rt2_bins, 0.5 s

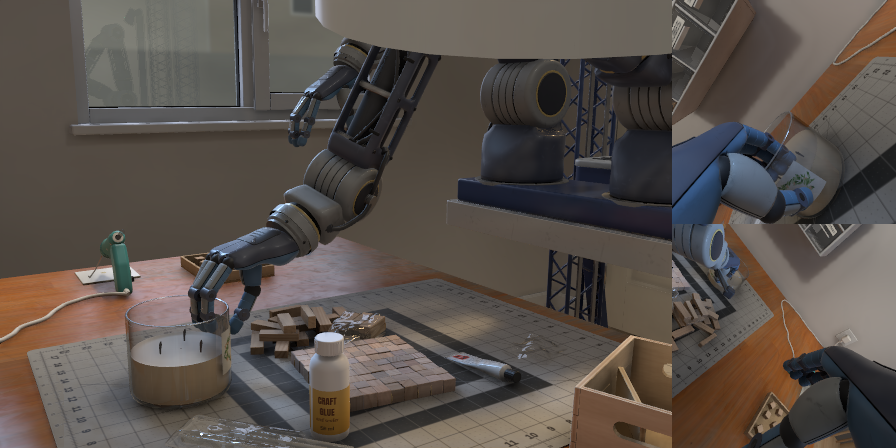R 558 -206 241, 0 0 -100, 100 0 0, 81, tips 13 -10 103, 18 89 104, 3 90 105, -11 90 102. L 840 41 63, 36 5 -93, -92 -13 -36, 25, tips 12 -20 104, 18 -58 105, 3 -59 105, -10 -59 102. Camera 1074 689 298, -50 -85 -19, -86 51 0

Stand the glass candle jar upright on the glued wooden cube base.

0 128 128 128 128 128 128 0 128 128 128 128 128 128 128 128 128 128 128 128 128 128 128 128 128 128 209 128 124 128 128 134 128 128 133 128 128 134 128
